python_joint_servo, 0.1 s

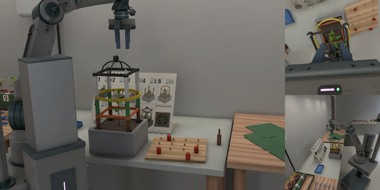R joints 46 24 -46 67 17 96 -24, 191 -490 1197, 0 -1 -100, -89 -45 0, 36. Torso joints 461. Base. Camera -1139 382 1367, 78 -57 -24, -60 -80 -3
arm.servo_j([0.797, 0.412, -0.803, 1.167, 0.294, 1.669, -0.424])
arm.gripper.move(0.036)
torso.move(0.461)
base.move(0.000, 0.000, 0.000)

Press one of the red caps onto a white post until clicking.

arm.servo_j([0.796, 0.412, -0.805, 1.169, 0.294, 1.669, -0.417])
base.move(-0.050, 0.002, -0.104)
